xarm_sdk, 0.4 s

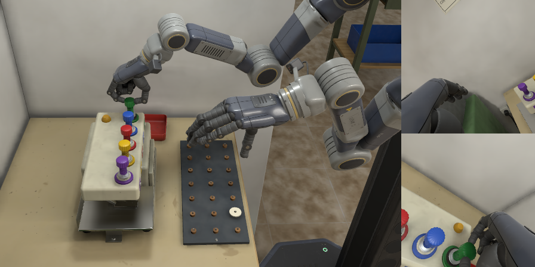R 635 -169 991, 0 -1 -100, 97 -22 0, 11, tips 18 28 106, 18 65 107, 6 44 67, -10 40 60, -21 39 54. L 467 191 1138, 47 0 -88, -88 -1 -47, 96, tips 15 12 123, 21 -106 124, 4 -106 125, -13 -107 122, -28 -104 102. Base. Camera 610 818 1661, -13 -78 -62, -99 14 4
right.set_servo_cartesian([634.6, -168.8, 991.2, 179.8, 0.5, 77.1])
right.set_gripper_position(98)
right.move_thumb(18.2, 28.2, 106.3)
right.move_index(17.9, 64.8, 107.2)
right.move_middle(6.4, 43.8, 67.3)
right.move_ring(-9.6, 39.8, 59.8)
right.move_little(-21.1, 39.4, 54.2)
left.set_servo_cartesian([466.5, 191.4, 1137.7, -151.9, 0.0, -89.6])
left.set_gripper_position(850)
left.move_thumb(15.1, 12.0, 123.1)
left.move_index(21.1, -105.7, 124.2)
left.move_middle(4.0, -106.2, 125.3)
left.move_ring(-12.5, -106.9, 121.5)
left.move_little(-28.1, -104.4, 102.2)
base.move(0.0, 0.0, 0.0)

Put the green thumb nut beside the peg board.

right.set_servo_cartesian([636.6, -168.6, 991.6, 179.7, -0.2, 114.2])
right.set_gripper_position(0)
right.move_thumb(18.0, 33.6, 104.0)
right.move_index(18.9, 58.8, 105.3)
right.move_middle(6.4, 43.8, 63.8)
right.move_ring(-9.6, 40.4, 58.0)
right.move_little(-21.2, 40.6, 51.3)
left.set_servo_cartesian([466.9, 191.0, 1137.6, -151.9, 0.0, -89.6])
base.move(0.1, -0.1, 0.0)
